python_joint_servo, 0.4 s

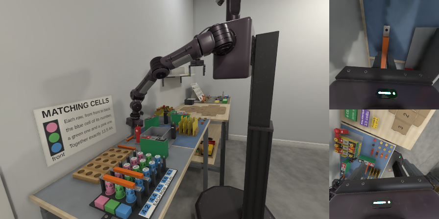R joints 161 62 -146 123 -85 29 -168, 381 -321 404, 0 0 -100, -82 -57 0, 110. L joints 71 17 -116 37 -52 4 35, 619 268 17, 13 10 -99, -98 -11 -14, 14. Torso joints 854. Base. Camera -102 951 407, 54 -81 -22, -84 -54 -5
right.servo_j([2.813, 1.074, -2.551, 2.149, -1.476, 0.505, -2.925])
right.gripper.move(0.110)
left.servo_j([1.238, 0.301, -2.026, 0.643, -0.903, 0.066, 0.609])
left.gripper.move(0.014)
torso.move(0.854)
base.move(0.000, 0.000, 0.000)

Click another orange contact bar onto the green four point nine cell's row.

right.servo_j([2.814, 1.076, -2.551, 2.151, -1.478, 0.505, -2.925])
left.servo_j([1.385, 0.449, -1.964, 0.924, -1.028, -0.016, 0.662])
left.gripper.move(0.000)
